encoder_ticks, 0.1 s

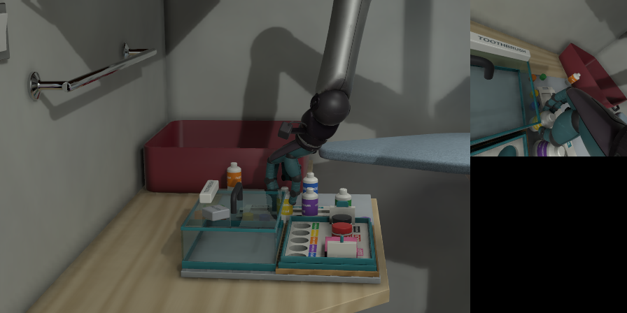R joints -3 68 12 103 47 -37 -24, 544 65 75, 0 0 -100, 93 -36 0, 27, tips 15 23 125, 24 65 126, 6 65 126, -10 40 64, -21 39 59. Torso joints 856. Base. Camera -86 1557 541, 44 -87 -23, -90 -44 -2
2015,2824,2188,3222,2584,1624,1775,27,15,23,125,24,65,126,6,65,126,-10,40,64,-21,39,59,856,0,0,2048

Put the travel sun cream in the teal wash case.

2014,2805,2187,3233,2593,1631,1768,12,16,37,122,23,59,124,6,58,124,-10,40,62,-20,39,56,856,0,0,2048
